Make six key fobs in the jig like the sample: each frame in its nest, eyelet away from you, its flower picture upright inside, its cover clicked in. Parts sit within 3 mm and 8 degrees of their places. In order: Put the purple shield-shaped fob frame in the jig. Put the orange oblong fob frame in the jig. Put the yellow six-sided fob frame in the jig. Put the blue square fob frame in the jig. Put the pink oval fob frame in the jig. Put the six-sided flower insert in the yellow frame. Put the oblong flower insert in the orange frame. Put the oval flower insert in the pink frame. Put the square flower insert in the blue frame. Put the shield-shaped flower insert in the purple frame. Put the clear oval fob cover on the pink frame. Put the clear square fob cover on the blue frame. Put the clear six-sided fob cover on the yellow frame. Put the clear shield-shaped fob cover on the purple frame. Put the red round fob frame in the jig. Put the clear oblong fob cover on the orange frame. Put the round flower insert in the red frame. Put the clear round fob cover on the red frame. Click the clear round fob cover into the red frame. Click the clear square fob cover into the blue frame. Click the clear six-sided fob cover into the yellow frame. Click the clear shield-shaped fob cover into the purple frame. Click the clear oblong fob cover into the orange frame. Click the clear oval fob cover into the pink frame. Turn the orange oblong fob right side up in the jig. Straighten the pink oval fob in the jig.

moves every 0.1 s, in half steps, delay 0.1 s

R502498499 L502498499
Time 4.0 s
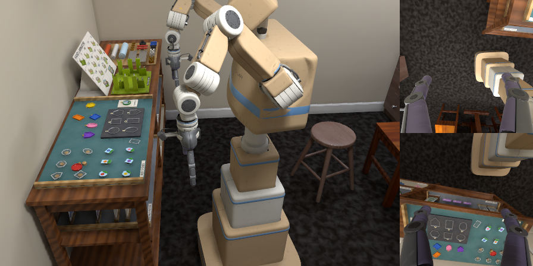C535 R466692637500600500519500402126t500426646i500574647e485602683 L488673464500600500481500598126t500575646i500426647e516579509

B499499502
B498495508
R504496500 B497490516
B495486525
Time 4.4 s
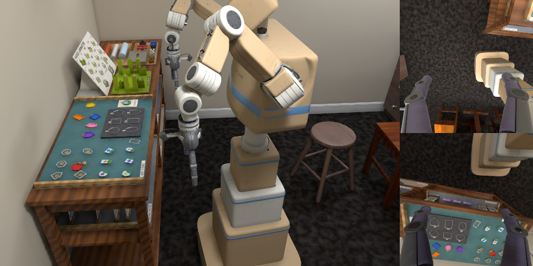C535 R465692637500600500521500402126t500426646i500574647e484602684 L490674464500600500480500598126t500575646i500426647e516579510

B493482533
B491476541
B490471548
B489468555
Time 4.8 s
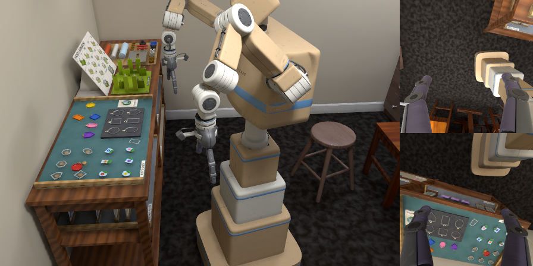C535 R461692636500600500531500405126t500426646i500574647e476602684 L504673467500600500469500595126t500575646i500426647e524579514

B488465560
L503498501 B487461566
B487459570
B486456575
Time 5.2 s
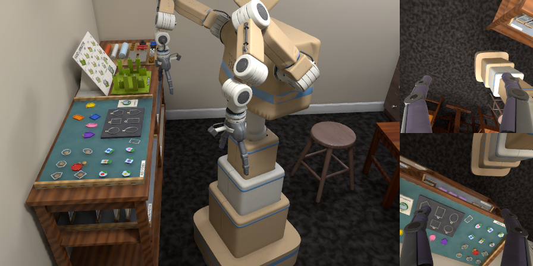C535 R453692634500600500548500412126t500426646i500574647e460602684 L526673475500600500452500588126t500575646i500426647e537579525

B485453579
B484451582
B485451583
B485450585
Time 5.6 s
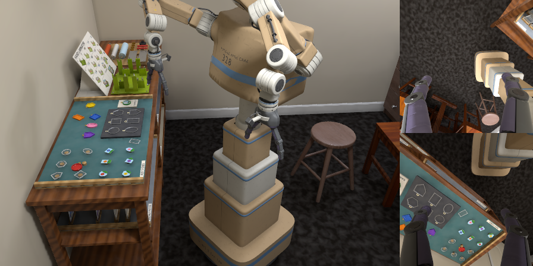C535 R444692629500600500567500426126t500426646i500574647e439602679 L552673492500600500433500574126t500575646i500426647e551579542

B484451584
B484450584
B485452581
B485452581
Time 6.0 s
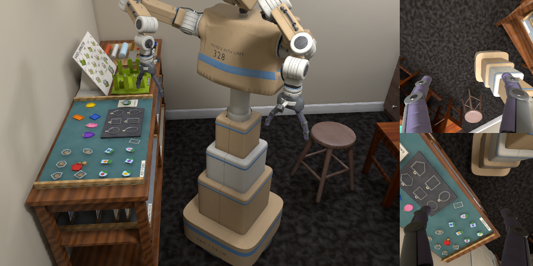C535 R436692621500600500583500445126t500426646i500574647e419602668 L575673515500600500417500555126t500575646i500426647e561579563

B485454578
B486458572
B487460567
B488462564
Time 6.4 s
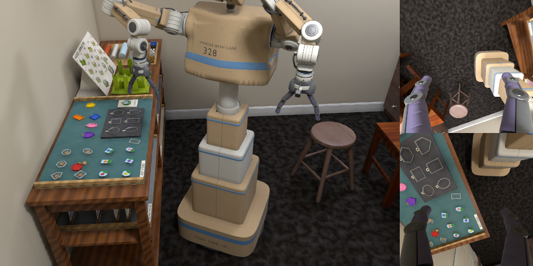C535 R430692612500600500594500465126t500426646i500574647e403602654 L589673541500600500406500535126t500575646i500426647e565579585

B489467556
B490470551
B491474544
B493480535
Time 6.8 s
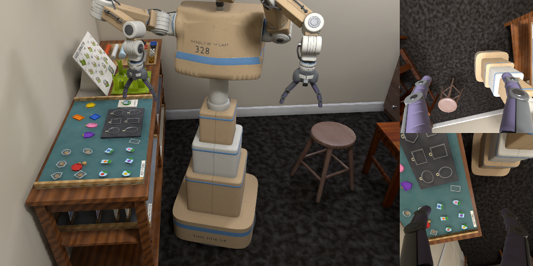C535 R427692605500600500598500481126t500426646i500574647e393602641 L596673561500600500402500519126t500575646i500426647e565579602

B494484528
B496489520
B497493512
hold
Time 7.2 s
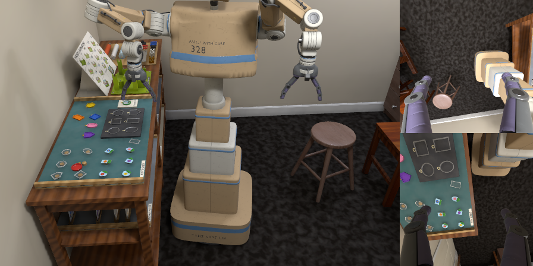C535 R427692602500600500599500488126t500426646i500574647e389602634 L598673570500600500401500512126t500575646i500426647e564579610

hold
hold
hold
hold
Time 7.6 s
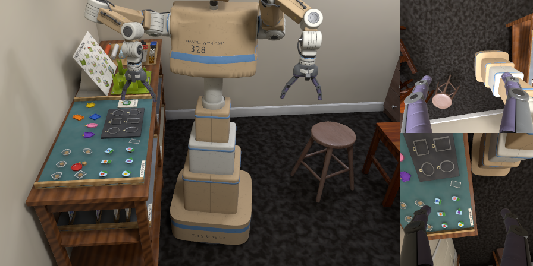C535 R427692602500600500599500489126t500426646i500574647e389602634 L599673571500600500401500512126t500575646i500426647e564579611

hold
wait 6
R494500506500504500500t500503500i500497500
R486506508500508500500t500512500i500488500
R475512509500512500500
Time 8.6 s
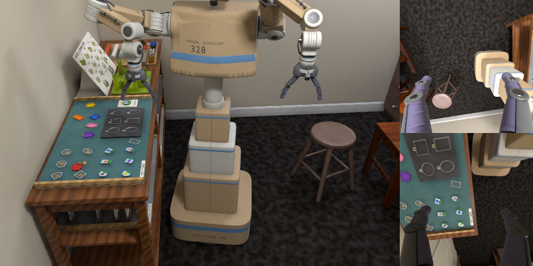C535 R426692602500600500599500487126t500426646i500573647e388603634 L599673571500600500401500512126t500575646i500426647e564579611

R467518511500516500500t500510500i500489500
R459526513500520500500t500507499i500490499
R451532515500524500500t500506500i500489500
R443536517498528501500t500506500i500489500
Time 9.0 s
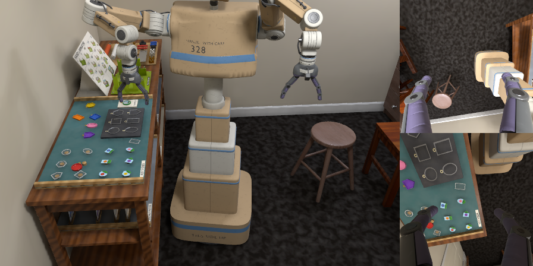C535 R419697604500600501597500476103t500440646i500559647e383607638 L599673571500600500401500512126t500575646i500426647e564579611

R438540520498532501500t500506500i500488499
R436542520499532503500t500507500i500488496
R432546518501534502500t500507500i500488491
R432546518500534500500t500508500i500487485
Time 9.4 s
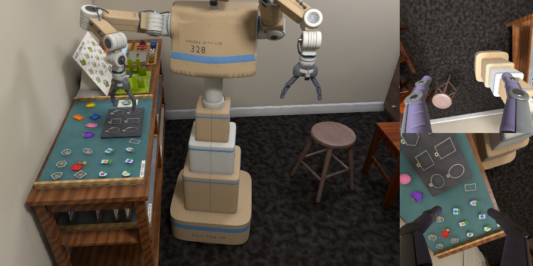C535 R406706607500600500590500455081t500447646i500545646e377615647 L598673571500600500401500512126t500575646i500426647e564579611

R433544520498532501500t500508497i500496493
R433546522499534503500t500508494i500497493
R433546520499534503500t500508491i500499497e488540529
R435546519499532503500t500508490e488540529
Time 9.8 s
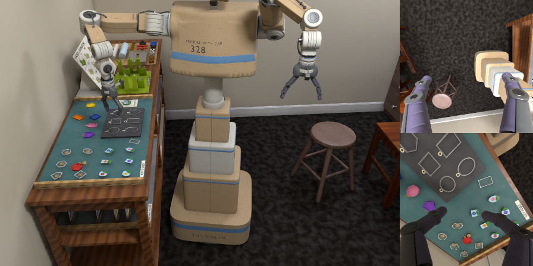C535 R391716611501600500575500434060t500457644i500534635e372624655 L598673571500600500401500512126t500575646i500426647e564579610

R435546519498532501500t500504494i500499498e493534524
R435544519498532501500t500502496e493528517
R435546519499534503500t500502497e500526509
R435548519499534503500t500503497e500524504
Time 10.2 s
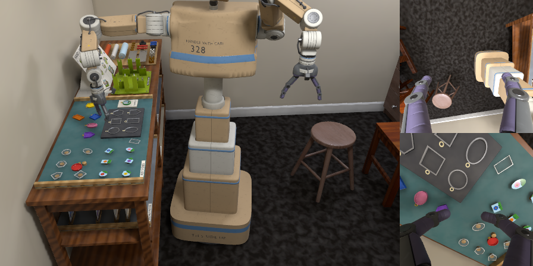C535 R377727615501600500558500418051t500464635i500532631e370631661 L598673571500600500401500512126t500575646i500426647e564579610

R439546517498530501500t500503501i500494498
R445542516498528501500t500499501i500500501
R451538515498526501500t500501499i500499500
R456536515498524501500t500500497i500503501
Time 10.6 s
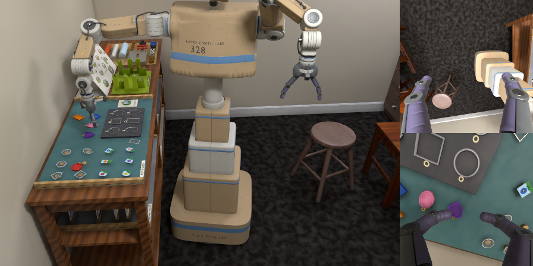C535 R363738618500600500537500407046t500467634i500529630e370635661 L598673571500600500401500512126t500575646i500426647e564579611

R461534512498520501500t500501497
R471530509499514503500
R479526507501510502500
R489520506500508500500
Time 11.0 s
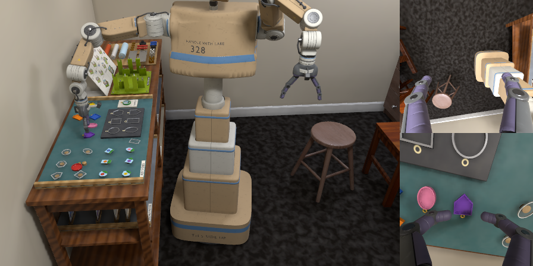C535 R354746621500600500523500403048t500467630i500532631e371639658 L598673571500600500401500512126t500575646i500426647e564579611

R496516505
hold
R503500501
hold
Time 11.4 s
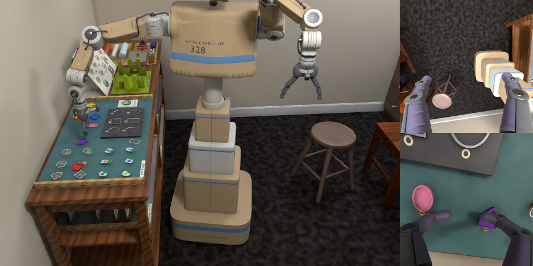C535 R352750621501600500519500402048t500467630i500532631e372641656 L598673571500600500401500512126t500575646i500426647e564579611

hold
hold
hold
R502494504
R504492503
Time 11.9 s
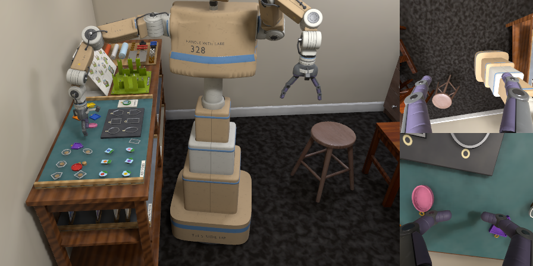C535 R352750621500600500519500402048t500467630i500532631e372641656 L598673571500600500401500512126t500575646i500426647e564579611

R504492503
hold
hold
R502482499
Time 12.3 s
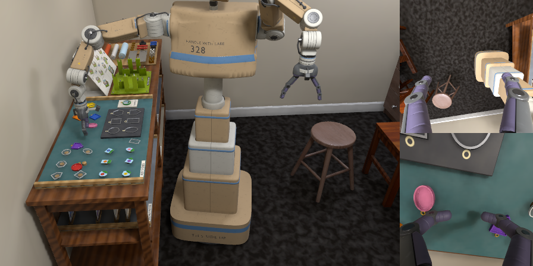C535 R352750621500600500519500402048t500467630i500532631e372641657 L598673571500600500401500512126t500575646i500426647e564579611

R501468493500502500500
R493460474500510500500
R486464453500520500500
R479480432500528500500
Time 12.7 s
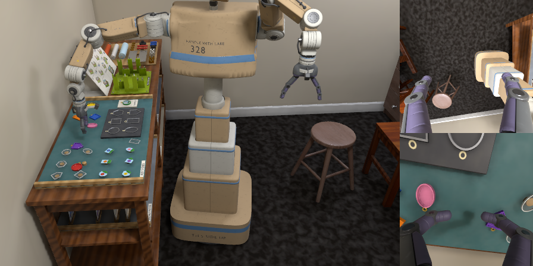C535 R351745619500600500516500401048t500467630i500532631e372639656 L598673571500600500401500512126t500575646i500426647e564579611

R476498422501530502500
R479512427501528502500
R484522445499522503500
R490524469498514501500
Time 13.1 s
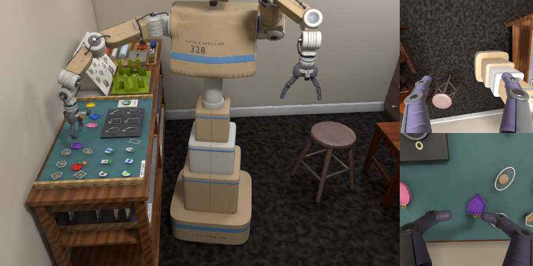C535 R347744603501600501496501400048t500467630i500532631e380645638 L598673571500600500401500512126t500575646i500426647e564579611

R496522488
R499512498
R501502502499500503500
hold
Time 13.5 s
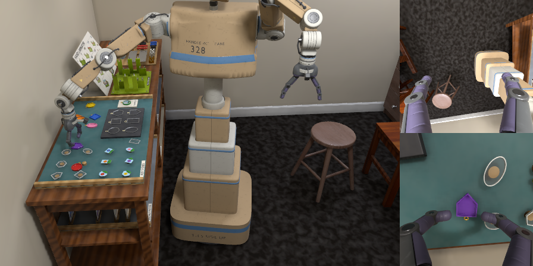C535 R345750598501600500490500401048t500467630i500532631e390657629 L598673571500600500401500512126t500575646i500426647e564579611

hold
hold
hold
R504494507
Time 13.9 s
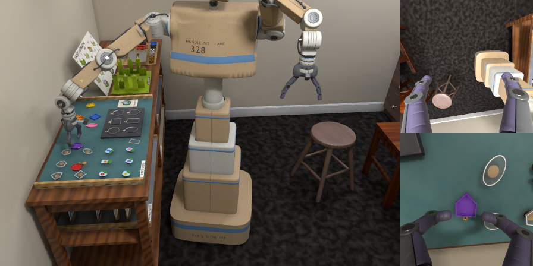C535 R345750598500600500490500401048t500467630i500532631e390657629 L598673571500600500401500512126t500575646i500426647e564579611

R506492506
hold
hold
hold
